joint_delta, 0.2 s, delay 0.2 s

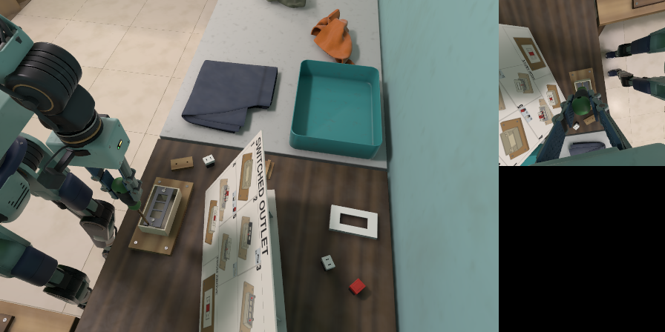R joints 23 17 22 123 -9 40 -89, 421 -24 1045, 2 1 -100, -100 -7 -2, 31. Torso joints 456. Base. Camera 723 -290 1601, -11 54 -83, 98 18 -1

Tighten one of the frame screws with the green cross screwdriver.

R553503579496477512184490 B500500500
